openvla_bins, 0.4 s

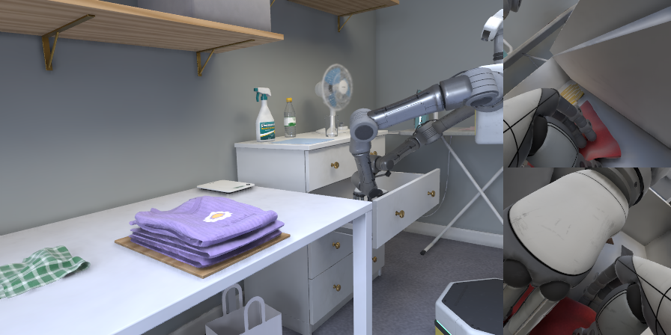R 563 204 1824, 18 94 29, -79 31 -52, 26, tips 15 29 134, 25 72 135, 7 72 135, -11 71 131. L 634 212 1757, 23 93 29, -78 35 -51, 26, tips 15 -29 135, 25 -71 135, 6 -72 136, -12 -70 131. Base. Camera 539, -5 -99 -16

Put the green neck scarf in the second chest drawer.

124 128 124 128 128 128 60 128 128 128 128 127 127 128 128 128 128 128 128 124 128 124 128 128 128 61 128 128 128 128 128 128 128 128 128 128 128 128 128 128 128
